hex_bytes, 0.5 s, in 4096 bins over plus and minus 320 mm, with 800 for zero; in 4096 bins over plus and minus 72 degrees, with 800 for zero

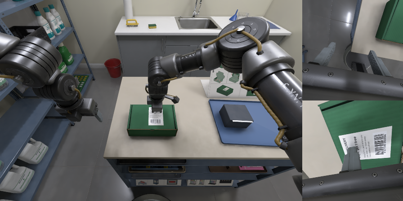R 27 547 430, 0 98 21, -1 21 -98, 0. L -245 434 293, 1 98 18, 100 0 -2, 80. Base. Head 0 48. Camera 1526, 0 74 67, 100 0 0

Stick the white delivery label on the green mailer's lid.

8007E6867800800800FFE800800800800800800464800800800800800
